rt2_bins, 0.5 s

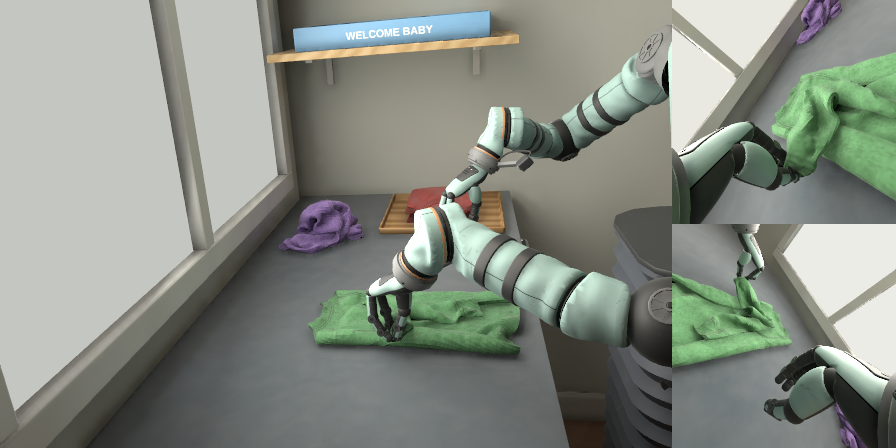R 445 -130 892, 1 0 -100, 91 42 0, 22, tips 13 22 104, 18 57 106, 3 56 105. L 551 179 832, 0 0 -100, -91 42 0, 0, tips 11 -31 105, 18 -42 106, 2 -38 105. Base. Camera 438 987 1290, 21 -92 -32, -98 -19 -9

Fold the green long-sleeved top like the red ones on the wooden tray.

0 128 128 128 128 128 128 184 128 128 128 128 128 128 128 128 128 91 104 137 129 128 172 253 128 128 128 128 128 128 128 128 128 128 128 128
